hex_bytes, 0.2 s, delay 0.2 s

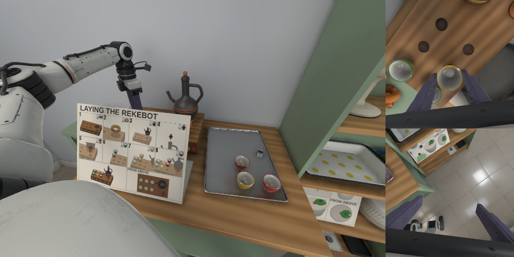R 436 182 -69, 21 97 15, 57 0 -82, 128. L -256 341 576, 0 100 0, 62 0 -78, 58. Base. Head 40 37. Camera 498, 0 60 80, 100 0 0

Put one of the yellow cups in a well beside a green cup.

8008008008008008000007F0802899800800800A0E800800800800800
